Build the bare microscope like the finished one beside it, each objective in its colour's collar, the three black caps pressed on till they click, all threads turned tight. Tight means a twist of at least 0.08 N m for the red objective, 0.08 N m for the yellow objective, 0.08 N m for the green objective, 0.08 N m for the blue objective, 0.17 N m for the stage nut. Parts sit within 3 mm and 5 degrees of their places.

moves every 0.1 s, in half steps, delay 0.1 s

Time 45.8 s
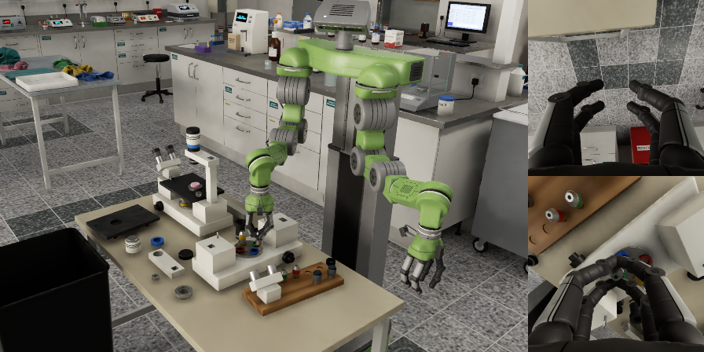C522 R498702621500600500400500496000t519496645i518505646m482504646r482496646e519647696 L607692539500600500585500553035t518525647i518475647m482475647r482525647e597645614

hold
hold
hold
R501506502500488500500
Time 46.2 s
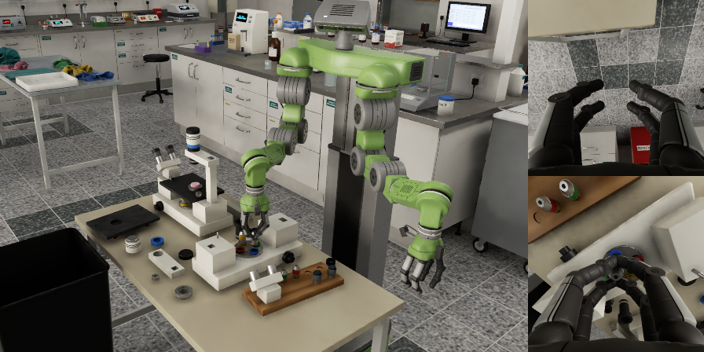C522 R494702622499600500401499486000t519496645i518505646m482504646r482496646e518646696 L608692539500600500585500553035t518525647i518475647m482475647r482525647e597646614

R501516502499478498500
R502520504499482498500
R502518504
R501514502
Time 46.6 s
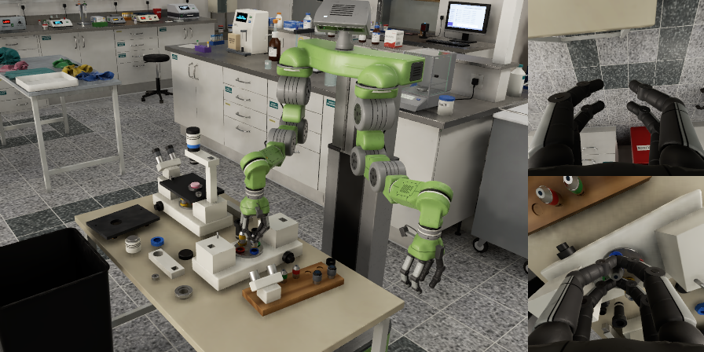C522 R494705622500600500403500476000t519496645i518505646m482504646r482496646e518647696 L607692539500600500585500553035t518525647i518475647m482475647r482525647e597646614

R501512502
R501510502
R499508503
R499506503
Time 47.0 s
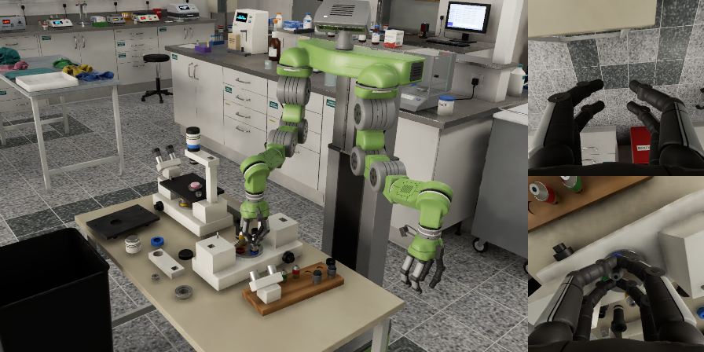C522 R494708622500600500403500476000t519496645i518505646m482504646r482496646e518649696 L607692539500600500585500553035t518525647i518475647m482475647r482525647e597646614

R500504504
R502502504
hold
R501500502
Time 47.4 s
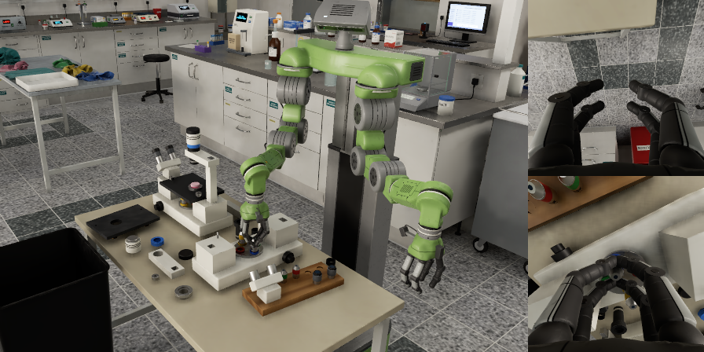C522 R494709622500600500403500476000t519496645i518505646m482504646r482496646e518649696 L607692539500600500585500553035t518525647i518475647m482475647r482525647e597645614

hold
R501500502500508500500
R501498502500546500500
R501498502500590500500
R499498503500614500500
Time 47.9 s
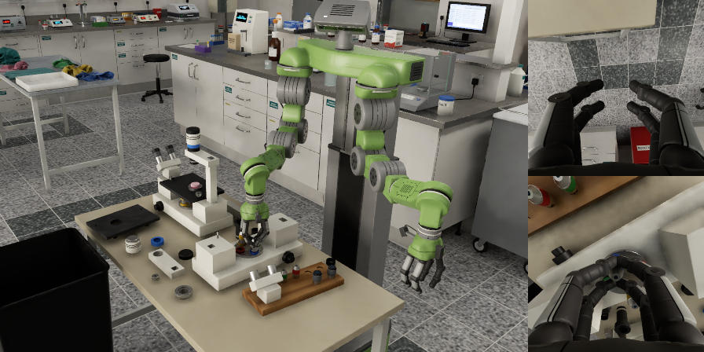C522 R494709622500600500401500488000t519496645i518505646m482504646r482496646e518650696 L607692539500600500585500553035t518525647i518475647m482475647r482525647e597646614

R499498503500618500500
R498498501500620500500
R498498501500620500500
R498498501500620500500
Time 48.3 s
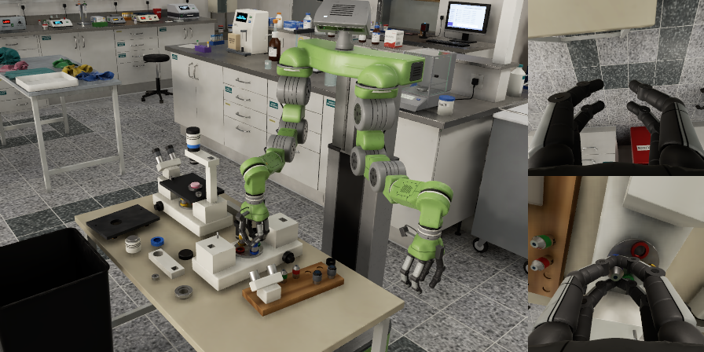C522 R494709622500600500424500565000t519496645i518505646m482505646r482496646e518654696 L607692539500600500585500553035t518525647i518475647m482475647r482525647e597646614

R496498502500620500500
R496498502500620500500
R497498503501620502500
R497498503501620502500r500544462
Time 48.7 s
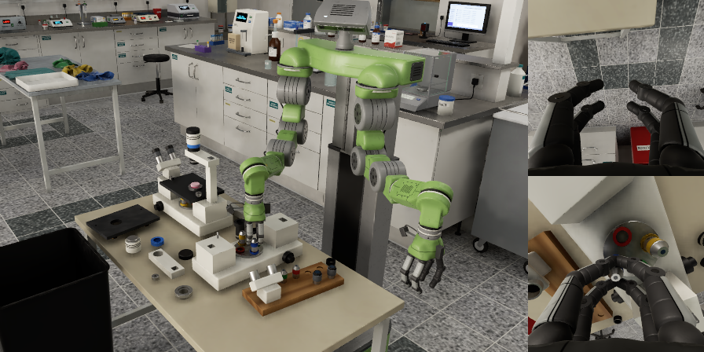C522 R494709622501600500498500600000t519496645i518505646m482505646r482496646e518658695 L608692539500600500585500553035t518525647i518475647m482475647r482525647e597646614

R497498503501620502500
R498498505498620501500
R498498505498620501500
R500498504500620500500
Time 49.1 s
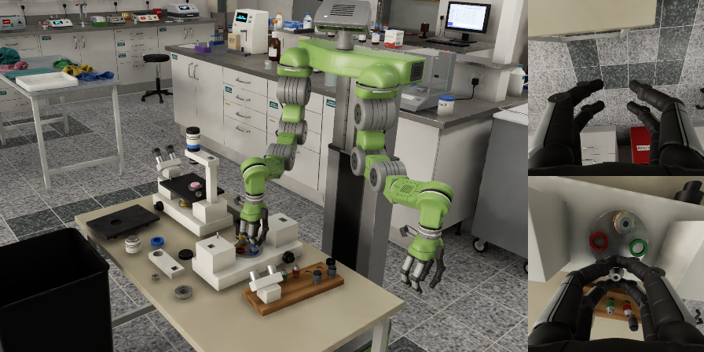C522 R494709623500600500574500567000t519496645i518505646m482505646r482496646e518662695 L608692539500600500585500553035t518525647i518475647m482475647r482525647e597646614

R500498504502620499500e499508494
R500498504500620500500
R502498505500620500500
R502498505500620500500
